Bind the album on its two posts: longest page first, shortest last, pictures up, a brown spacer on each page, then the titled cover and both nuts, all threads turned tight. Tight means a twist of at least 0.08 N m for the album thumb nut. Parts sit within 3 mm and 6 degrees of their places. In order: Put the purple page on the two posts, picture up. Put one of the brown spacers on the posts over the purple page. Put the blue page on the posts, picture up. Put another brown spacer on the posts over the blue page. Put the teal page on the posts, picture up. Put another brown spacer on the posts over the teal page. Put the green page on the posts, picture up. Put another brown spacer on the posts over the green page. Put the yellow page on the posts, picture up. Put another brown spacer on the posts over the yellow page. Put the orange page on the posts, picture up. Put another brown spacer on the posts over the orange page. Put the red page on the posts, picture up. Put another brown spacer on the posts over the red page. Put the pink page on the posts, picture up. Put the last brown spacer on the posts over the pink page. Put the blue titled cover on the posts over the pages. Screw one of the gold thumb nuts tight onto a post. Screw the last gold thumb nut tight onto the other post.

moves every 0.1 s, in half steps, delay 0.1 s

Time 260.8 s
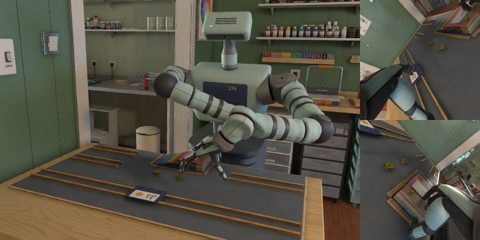C514 R526608536495600503408494539029t514513591i512574592m505537562e486538533 L517597471495600493592502462081t513526594i518396595m503395596e606564490

Ri500494500
Ri501494499
Ri501493499
Ri501493499
Ri501493499
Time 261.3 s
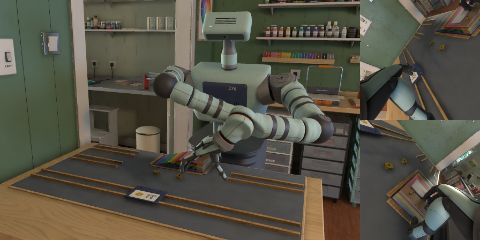C514 R526608536495600503408495539027t514514591i513568592m505537562e486538533 L517597471495600493592502462081t513526594i518396595m503395596e606564490

hold
R501496502i501494498
R503490500i501493498
R504484502
R512484506
R522488509
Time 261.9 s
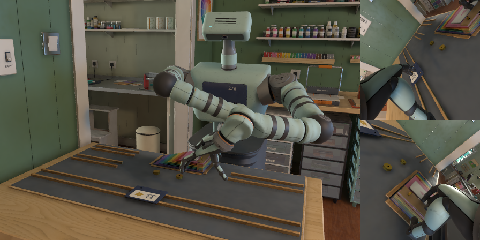C514 R526606536495600503408495539024t514514591i513564591m505537562e486537533 L517597471495600493592502462081t513526594i518396595m503395596e606564490

R527494512i500501501
R525498513i500504501e519514498
R517502509
R506504505
R502504503
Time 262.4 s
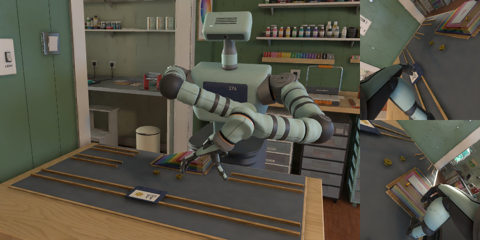C514 R533606539495600503408494539024t514514591i514565591m505537562e491539533 L517597471495600493592502462081t513526594i518396595m503395596e606564490

R500502503
R498500501
hold
R500498503
R500500503
hold
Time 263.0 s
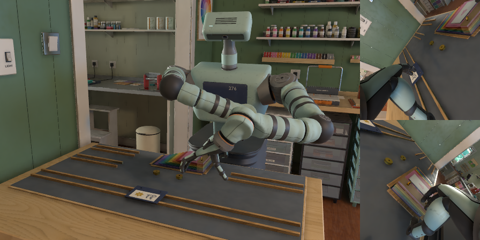C514 R533607538495600503408494539025t514514591i514565591m505537562e491539533 L517597471495600493592502462081t513526594i518396595m503395596e606564490

R497498502
R498498504
R500496503
R500484503
R500474503
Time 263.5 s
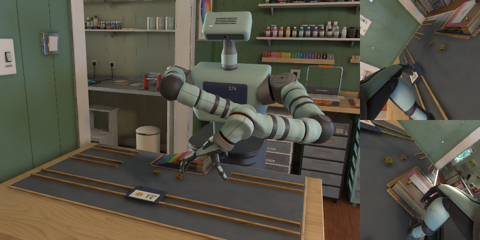C514 R533607539495600503408494539025t514514591i514565591m505537562e491538533 L517597471495600493592502462081t513526594i518396595m503395596e606564490

R500470503
R500472503
R500482503
hold
hold
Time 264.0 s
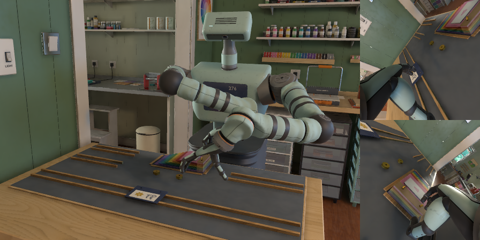C514 R533601539495600503408495539025t514514591i514565591m505537562e491535533 L517597471495600493592502462081t513526594i518396595m503395596e606564490

R497498502 L497498502
R484492502 L486500505
R468486504 L470504507
R442482507 L444510510
R419480506 L423516514
R403484509e409478522 L407518516498500501500
